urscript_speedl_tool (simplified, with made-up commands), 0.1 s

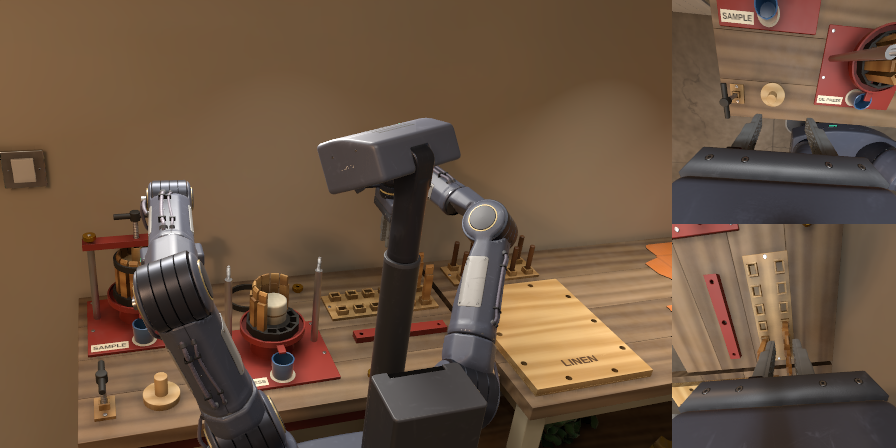R 184 819 1515, 0 100 0, -29 0 96, 24. L -251 777 1117, 0 100 0, 96 0 30, 62. Base. Camera 988, 3 46 89, 100 -7 0

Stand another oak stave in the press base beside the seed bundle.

right: speedl(in_tool([-0.029, 0.008, 0.137, 0.02, 0.02, -0.03]), a=5)
right: rq_move(199)
left: speedl(in_tool([0.000, 0.000, 0.000, 0.00, 0.00, 0.00]), a=5)
left: rq_move(112)
set_base([0.000, 0.000, 0.00])
